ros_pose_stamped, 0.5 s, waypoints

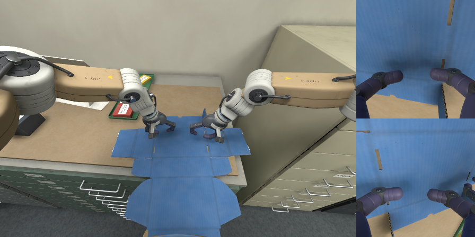R 464 -91 67, 15 40 -90, 1 91 41, 32, tips 0 -25 130, 0 23 130. L 502 65 45, 20 -23 -95, 0 97 -23, 35, tips 0 28 133, 0 -24 131. Base. Head 0 46. Camera 100 -2 552, 69 0 -72, 0 -100 0
right_pose: {position: {x: 0.4642, y: -0.0913, z: 0.0671}, orientation: {x: 0.021, y: 0.975, z: 0.209, w: 0.074}}
right_gripper: {position: 0.0318}
right_thumb: {thumb_x: 0.0000, thumb_y: -0.0249, thumb_z: 0.1302}
right_index: {index_x: 0.0000, index_y: 0.0234, index_z: 0.1304}
left_pose: {position: {x: 0.5020, y: 0.0646, z: 0.0452}, orientation: {x: -0.012, y: 0.988, z: -0.116, w: 0.100}}
left_gripper: {position: 0.0354}
left_thumb: {thumb_x: 0.0000, thumb_y: 0.0276, thumb_z: 0.1328}
left_index: {index_x: 0.0000, index_y: -0.0244, index_z: 0.1307}
base: {forward: 0.0000, left: 0.0000, turn_left: 0.000}
head: {pan: -0.001, tilt: 0.800}

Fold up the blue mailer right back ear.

right_pose: {position: {x: 0.3702, y: -0.0892, z: 0.0511}, orientation: {x: 0.000, y: 0.992, z: 0.125, w: 0.001}}
right_thumb: {thumb_x: 0.0000, thumb_y: -0.0247, thumb_z: 0.1301}
right_index: {index_x: 0.0000, index_y: 0.0240, index_z: 0.1296}
left_pose: {position: {x: 0.3970, y: 0.1397, z: 0.0502}, orientation: {x: -0.003, y: 0.992, z: -0.122, w: 0.023}}
left_gripper: {position: 0.0320}
left_thumb: {thumb_x: 0.0000, thumb_y: 0.0261, thumb_z: 0.1312}
left_index: {index_x: 0.0000, index_y: -0.0237, index_z: 0.1308}
base: {forward: 0.0002, left: 0.0007, turn_left: 0.000}
head: {pan: -0.004, tilt: 0.798}
